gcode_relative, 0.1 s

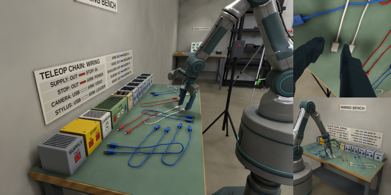R 487 72 868, 26 -11 -96, 88 -37 28, 39. Base. Camera 204 983 1239, 46 -82 -34, -87 -49 0

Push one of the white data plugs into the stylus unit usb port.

G91 G1 X1.2 Y0.4 Z-6.3 A0.0 B0.0 C-0.3 S22.9
